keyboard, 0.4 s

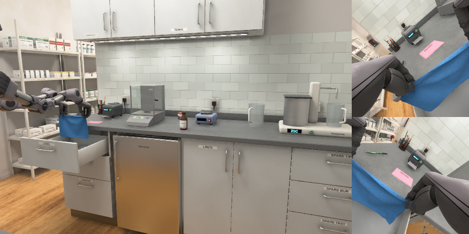R -702 343 1939, 3 99 10, 30 -10 95, 0, tips 14 37 124, 21 49 125, 5 48 126, -11 47 121, -28 49 110. L -886 344 2006, 4 99 10, -40 10 -91, 0, tips 13 -41 124, 21 -51 126, 5 -50 127, -11 -47 122, -28 -49 110. Base. Camera 1328, 0 18 98, 100 1 0

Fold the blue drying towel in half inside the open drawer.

R> f36 L> f36
